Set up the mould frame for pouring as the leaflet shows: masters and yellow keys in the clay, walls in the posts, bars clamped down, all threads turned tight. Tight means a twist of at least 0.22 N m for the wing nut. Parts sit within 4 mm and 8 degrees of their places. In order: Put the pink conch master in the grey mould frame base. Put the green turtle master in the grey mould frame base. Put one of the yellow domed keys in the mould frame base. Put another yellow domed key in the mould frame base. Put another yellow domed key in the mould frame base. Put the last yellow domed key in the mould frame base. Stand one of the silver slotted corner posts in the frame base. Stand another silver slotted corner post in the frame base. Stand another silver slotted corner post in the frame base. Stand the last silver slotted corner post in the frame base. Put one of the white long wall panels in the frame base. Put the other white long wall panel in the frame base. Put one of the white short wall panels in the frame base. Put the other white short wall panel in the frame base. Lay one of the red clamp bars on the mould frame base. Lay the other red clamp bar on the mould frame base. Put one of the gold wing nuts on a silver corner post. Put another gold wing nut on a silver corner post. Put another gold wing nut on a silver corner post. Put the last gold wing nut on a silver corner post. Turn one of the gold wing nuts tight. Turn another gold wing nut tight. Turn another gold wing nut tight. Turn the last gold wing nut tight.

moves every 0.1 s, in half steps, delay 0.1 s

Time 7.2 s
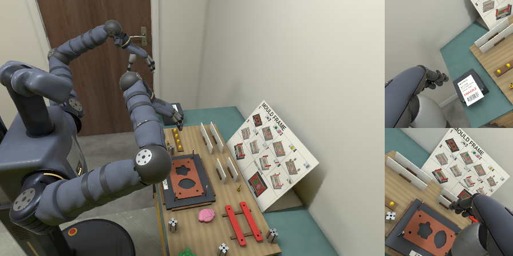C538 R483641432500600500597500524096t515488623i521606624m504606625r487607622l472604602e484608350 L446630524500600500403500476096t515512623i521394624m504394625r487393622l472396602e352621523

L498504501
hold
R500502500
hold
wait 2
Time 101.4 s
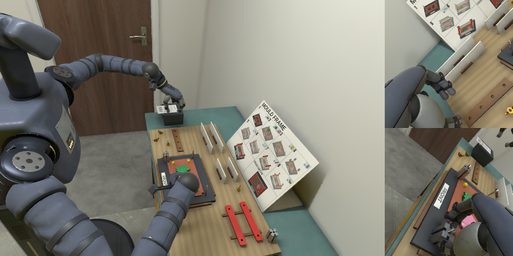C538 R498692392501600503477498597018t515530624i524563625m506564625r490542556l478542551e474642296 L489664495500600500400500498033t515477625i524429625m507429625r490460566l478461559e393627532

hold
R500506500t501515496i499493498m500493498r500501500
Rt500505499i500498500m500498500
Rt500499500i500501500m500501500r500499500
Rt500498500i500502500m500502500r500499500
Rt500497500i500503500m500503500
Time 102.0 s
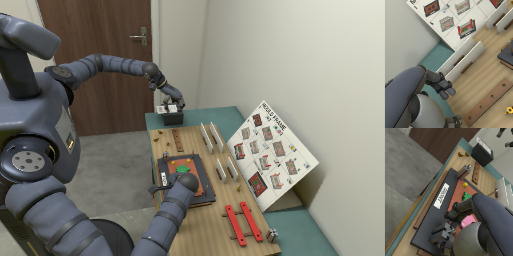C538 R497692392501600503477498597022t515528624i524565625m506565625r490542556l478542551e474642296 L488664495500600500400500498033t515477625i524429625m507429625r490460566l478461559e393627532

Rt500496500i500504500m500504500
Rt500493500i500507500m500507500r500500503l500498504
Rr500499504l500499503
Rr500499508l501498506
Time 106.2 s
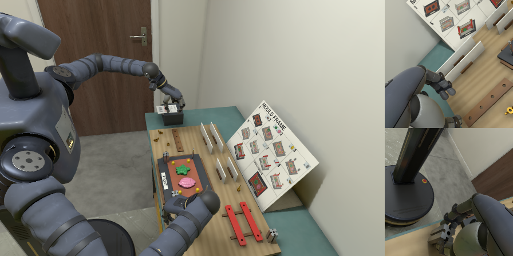C538 R497695365499600501417498555021t515527625i524563626m506564626r490540566l478539560e472640293 L489664495500600500400500498033t515477625i524429625m507429625r490460566l478461559e393627532

R500500500t503523492i498490496m500491496
R498484501500502500500i498488496m499489495r500500497l501501497
R501466504t502521493r500500497
R506454508500504500500l500500498
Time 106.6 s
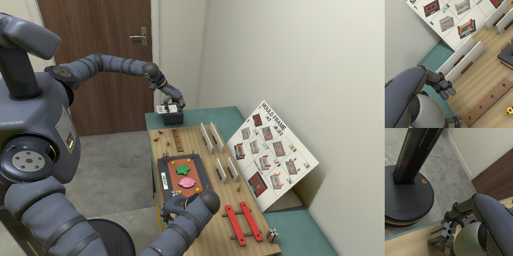C538 R497693365499600501417498556018t516531624i523564625m506564625r490540562l479540556e472639293 L489664495500600500400500498033t515477625i524429625m507429625r490460566l478461559e393627532

R514448515500508500500r500500497l500500498
R525446529500518500500
R537450542500528500500m500490496r500501497l500501498e524478522
R553460560500536500500
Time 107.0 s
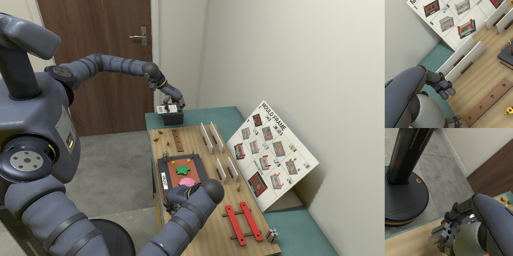C538 R501681370499600501423498564018t515530624i523564625m506564625r490540559l479540554e476635296 L489664495500600500400500498033t515477625i524429625m507429625r490460566l478461559e393627532

R566470573500544500500
R570476580500550500500r499501498l500501498
R572478581502550499500
R568482576500548497500
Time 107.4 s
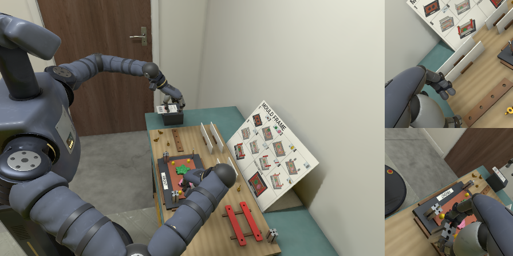C538 R516674385499600501448498586018t515530624i523564625m506564625r490542557l478541552e483634307 L489664495500600500400500498033t515477625i524429625m507429625r490460566l478461559e393627532

R560488570500544497500e525486549
R545500553500532497500e515492536
R530510533502520499500e510494523
R512512513502510499500e503500508
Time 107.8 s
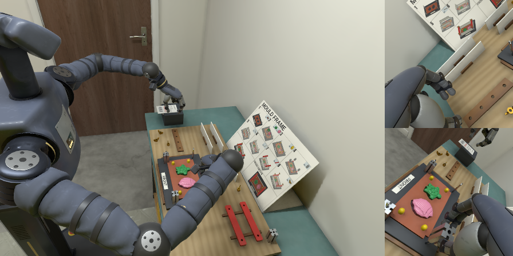C538 R527672398500600501474499596018t515530624i523564625m506564625r490542556l478542551e487633316 L489664495500600500400500498033t515477625i524429625m507429625r490460566l478461559e393627532

R504506502
hold
hold
hold
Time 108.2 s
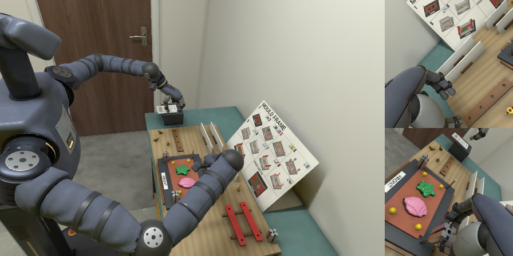C538 R528673399500600502476498597018t515530624i523564625m506564625r490542556l478542551e487633316 L489664495500600500400500498033t515477625i524429625m507429625r490460566l478461559e393627532

R500506500
R500512500
R499514498
R499512498
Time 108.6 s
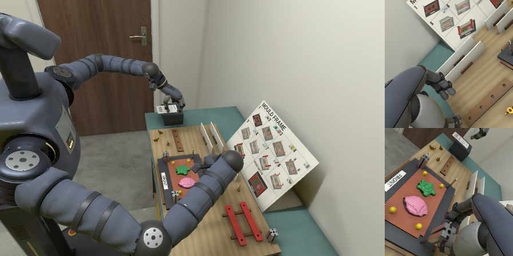C538 R528675399500600502476498597018t515530624i523564625m506564625r490542556l478542551e487634316 L489664495500600500400500498033t515477625i524429625m507429625r490460566l478461559e393627532

R500510500
R500510500
R500508500
hold
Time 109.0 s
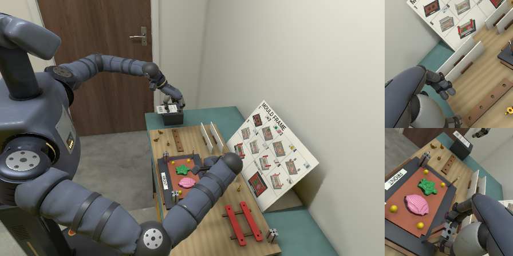C538 R528677399500600502476498597018t515530624i523564625m506564625r490542556l478542551e486635316 L489664495500600500400500498033t515477625i524429625m507429625r490460566l478461559e393627532

hold
hold
R500516500
R500534500
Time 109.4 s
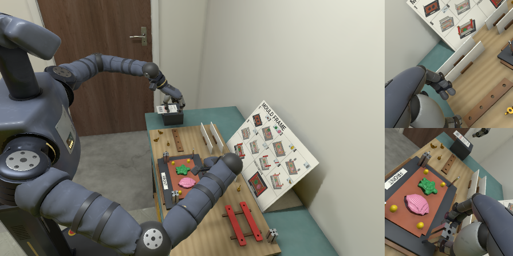C538 R528678399501600502476498597018t515531624i523563625m506564625r490542556l478542551e486635316 L489664495500600500400500498033t515477625i524429625m507429625r490460566l478461559e393627532

R499548498
R502550499
R502546499502502499500
R500542500
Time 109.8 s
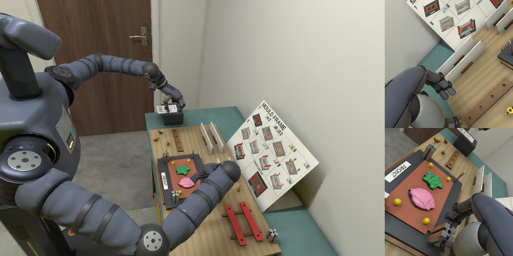C538 R528688399500600502477498597018t516531624i523564625m506564625r490542556l478542551e485640317 L489665495500600500400500498033t515477625i524429625m507429625r490460566l478461559e393627532

R502532499500500500500
R502520499
R502510499
hold
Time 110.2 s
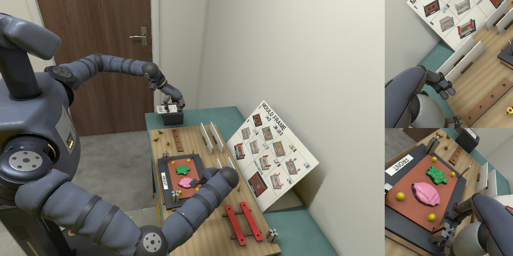C538 R528692399500600502477498597018t516531624i523564625m506564625r490542556l478542551e484642317 L488664495500600500400500498033t515477625i524429625m507429625r490460566l478461559e393627532

hold
Rt500511497i499494498m500495498r500501500
Rt500499500i500499500m500499500r500500499
Rt500498500i500501500m500501500r500499500
Rt500497500i500503500m500503500r500499500
Rt500497500i500504500m500504500
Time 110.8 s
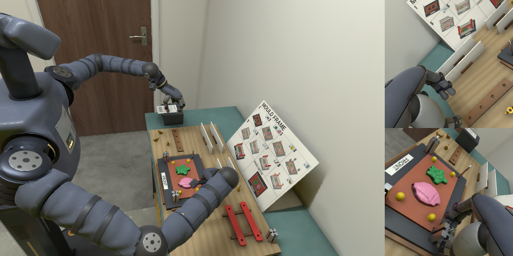C538 R528692399501600502477498597023t516528624i523566626m506566625r490541556l478542551e484642317 L488664495500600500400500498033t515477625i524429625m507429625r490460566l478461559e393627532

Rt500493500i500508500m500508500r500500502l500499501
Rt500493500m500506500r500501504l501497503
Rr500499505l501498505
Ri500501500
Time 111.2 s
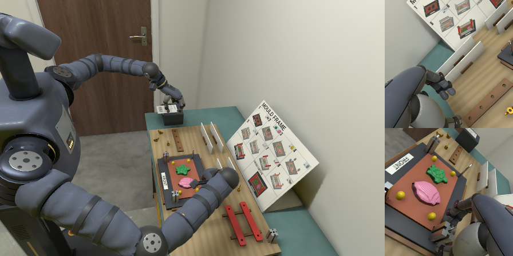C538 R528692399500600502477498597037t516521624i524573626m506573625r490541560l479539554e484642317 L489664495500600500400500498033t515477625i524429625m507429625r490460566l478461559e393627532

Rr500499506l500500502
R498494501l500500502
R498478501
R500466500l500500502e505478494
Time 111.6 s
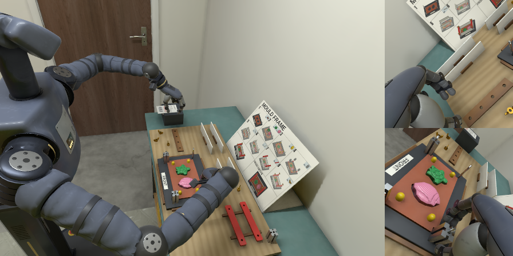C538 R528690399500600502477498597038t516520624i524573626m506573625r490540565l478539557e485641317 L489664495500600500400500498033t515477625i524429625m507429625r490460566l478461559e393627532

R500460500r500500501l500500502e507472492
R502458499500502500500
R505456496500504500500l501500502
R513452490500510500500
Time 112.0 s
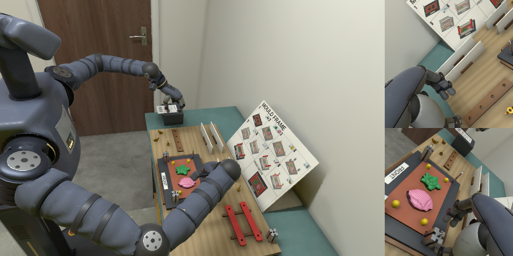C538 R529681399501600502478498598038t516520624i524573626m506573625r490540566l478539559e486636315 L489665495500600500400500498033t515477625i524429625m507429625r490460566l478461559e393627532

R524448482500520500500
R540456470500534500500
R557470459501548502500
R570488450501558502500
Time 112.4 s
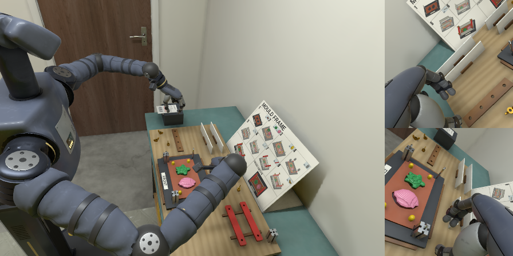C538 R537671393501600502503498600038t516520624i524573626m506573625r490540566l479539560e485632311 L488664495500600500400500498033t515477625i524429625m507429625r490460566l478461559e393627532

R575498446500562500500
R576502445499564498500e495478476
R576502445499564498500
R575502446502564499500
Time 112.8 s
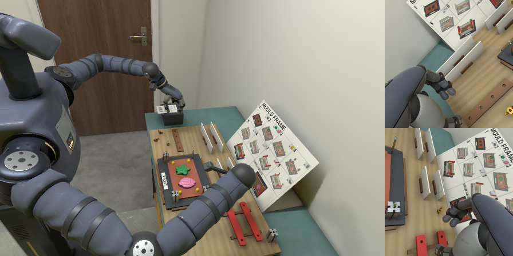C538 R554671381501600502548498588038t516520624i524573626m506573625r490540566l479539560e484628306 L489664495500600500400500498033t515477625i524429625m507429625r490460566l478461559e393627532

R576504445502564499500
R578504444499564498500
R576504445499566498500
R576508448500564500500t499500500
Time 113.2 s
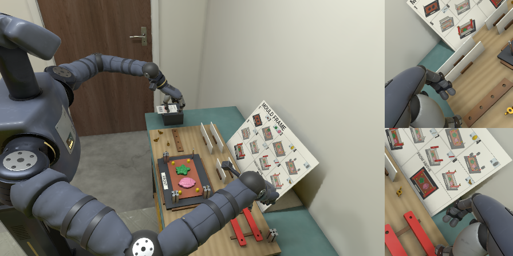C538 R570671369502600501583497555038t516520624i524573626m506573625r490540566l479539560e485627307 L489664495500600500400500498033t515477625i524429625m507429625r490460566l478461559e393627532

R574518449500562500500
R563538455499554498500
R547560467499540498500
R528568481497524500500
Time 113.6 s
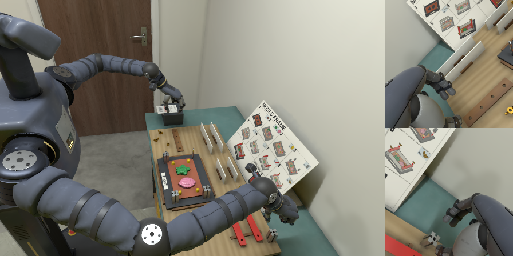C538 R584678359502600501598497519038t515520624i524573626m506573625r490540566l479539560e488628315 L489664495500600500400500498033t515477625i524429625m507429625r490460566l478461559e393627532

R512558493497512500500e504512522
R502538499
R500518500
hold
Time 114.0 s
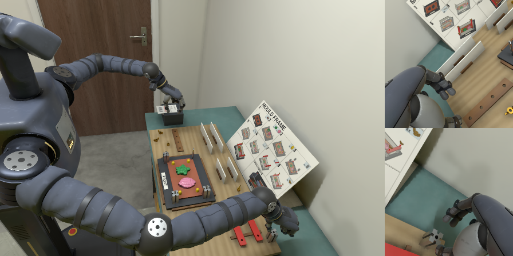C538 R585686358502600500599498513038t515520624i524573626m506573625r490540566l479539560e488630318 L489664495500600500400500498033t515477625i524429625m507429625r490460566l478461559e393627532

hold
R498514501i500499500
R498526504t501505499i500496499m500497499r500500499l500500499
R498534504t500502500i500498500m500498500r500500499l500500499
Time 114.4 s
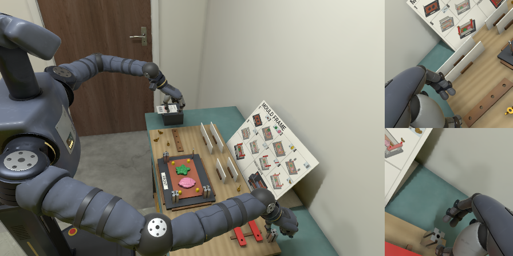C538 R585689358503600500599497514036t515521624i523572626m506573625r490540566l479539560e488632319 L489664495500600500400500498033t515477625i524429625m507429625r490460566l478461559e393627532

R500534503t501506499i500496499m500497499
R498532501t500499500i500501500m500501500r500500501l500500501
R500526500i500501500m500501500r500500501l500500501
R500514500m500501501
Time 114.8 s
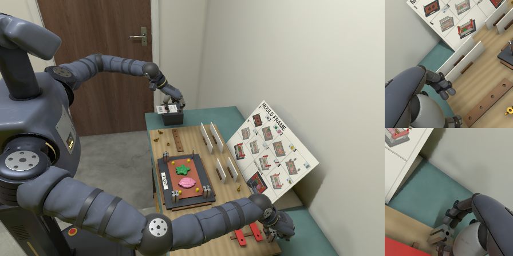C538 R585695358503600500599498514033t515523624i523571625m506572625r490540566l479539560e488635321 L489664495500600500400500498033t515477625i524429625m507429625r490460566l478461559e393627532

R500506500t500499501
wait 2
Rt500504500i500496500m500496500
Rt500506500m500495500
Ri500495500m500495500
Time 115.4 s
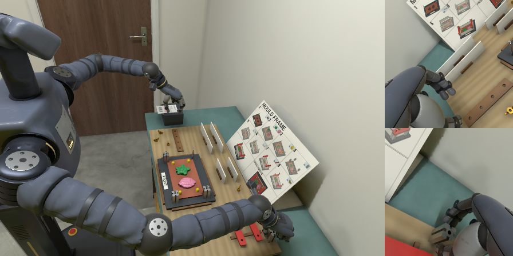C538 R585695358503600500599497514031t515524625i524569625m506570626r490540566l479539560e488635321 L489664495500600500400500498033t515477625i524429625m507429625r490460566l478461559e393627532

Rt500505500i500495500m500495500
Rt500505500i500495500m500495500
Rt500502500i500495500m500495500
Rt500505499i500498500m500498499r500500499
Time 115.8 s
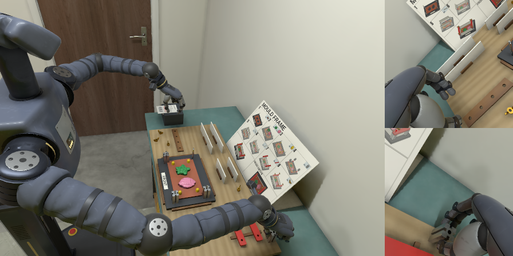C538 R585695358503600500599497514021t515528625i524565626m506565626r490540566l479539560e488635321 L489664495500600500400500498033t515477625i524429625m507429625r490460566l478461559e393627532

Rt501513496i499495498m500495497r500500497l500500498
Rt502521493i499492497m500492496l501500497
Rt502522493i499491497m500490496r500500497
R500498500t502521493i498489497m499489496r500500497l501501497
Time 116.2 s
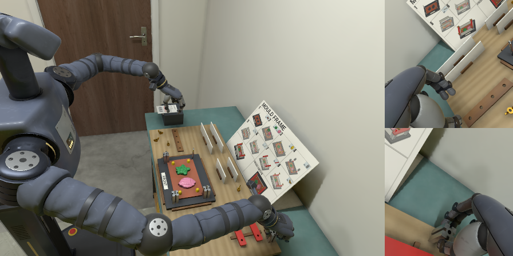C538 R585695358503600500599497514019t515530624i524564625m506564625r490540564l479539558e488635321 L489664495500600500400500498033t515477625i524429625m507429625r490460566l478461559e393627532

R498484501500498500500r500500497
R498468504r500500497l500500498
R493456508500496500500r500500497l500500498
R488448514500492500500
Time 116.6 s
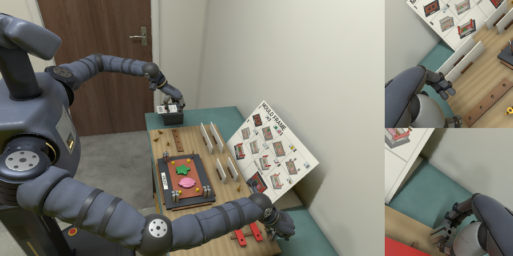C538 R585691359503600500599497515018t515530624i523564626m506563625r490540560l479540555e488632319 L489664495500600500400500498033t515477625i524429625m507429625r490460566l478461559e393627532

R476450531500484500500r500501497l500501498
R463456548500476500500
R451468567500466500500e496484481
R441482577500460500500t501521493m500490496r499501499l500501498e498490487
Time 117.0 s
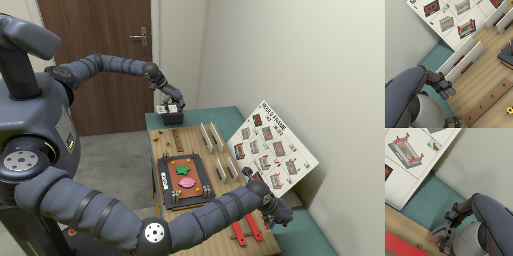C538 R579680367503600500596497529018t515530624i523564625m506563625r490541557l479541553e487629314 L489664495500600500400500498033t515477625i524429625m507429625r490460566l478461559e393627532

R436492584501456502500e499498496
R434494585501456502500e502500503
R435492587500456500500r500502499e503502510
R434492588500456500500e506502518
